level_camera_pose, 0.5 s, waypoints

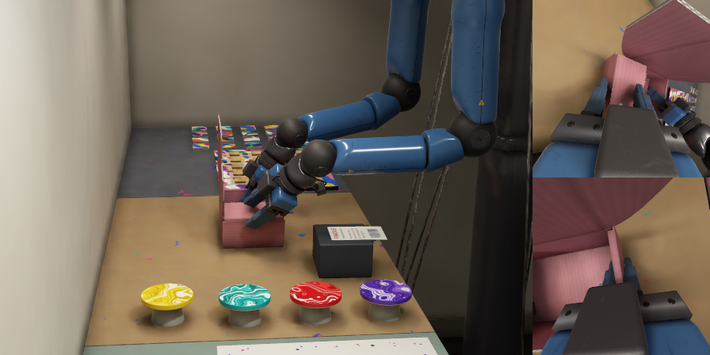R -61 693 1986, -56 83 -4, -8 0 100, 13. L -27 631 1779, -61 67 42, -7 -58 81, 48. Base. Camera 717, 0 30 96, 100 0 0
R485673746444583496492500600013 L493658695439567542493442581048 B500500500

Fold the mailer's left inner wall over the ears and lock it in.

R485674746443582496493500600004 L492659698439569539493446584048
